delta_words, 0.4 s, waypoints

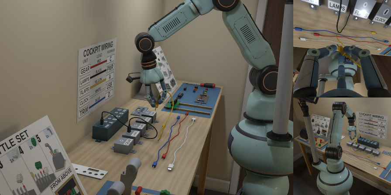R 73 448 1455, 27 96 6, 51 -20 84, 17, tips 0 -24 147, 13 5 145, -12 4 145. Base. Camera 636, 2 29 96, 100 -7 0

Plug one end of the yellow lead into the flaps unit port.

R left 78 down 29 away 88 tipaway 27 cw 5 tipright 10 close 15i490500496m510499495 B500500500
